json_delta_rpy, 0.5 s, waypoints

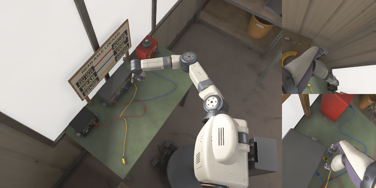R 553 -484 819, 32 39 -86, -46 -74 -50, 26, tips 15 26 124, 23 68 126, 6 68 125, -10 41 64, -22 39 58. L 472 279 1370, 79 -54 -29, -42 -82 39, 96, tips 15 12 123, 21 -106 124, 4 -106 125, -13 -107 122, -28 -104 102. Base. Camera 338 229 2265, 10 -39 -92, -99 -16 -4

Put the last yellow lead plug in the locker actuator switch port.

{"right": {"position": {"x": -21.5, "y": 45.1, "z": 33.2}, "rotation": {"roll": -14.3, "pitch": -3.5, "yaw": 9.7}, "thumb": {"thumb_x": -0.4, "thumb_y": -0.6, "thumb_z": 0.0}, "index": {"index_x": 0.0, "index_y": -0.1, "index_z": 0.0}, "middle": {"middle_x": 0.0, "middle_y": 0.1, "middle_z": 0.0}, "ring": {"ring_x": 0.0, "ring_y": -0.8, "ring_z": 1.0}, "little": {"little_x": 0.4, "little_y": -0.3, "little_z": 0.9}}, "left": {"position": {"x": -0.6, "y": 0.1, "z": 0.3}}}
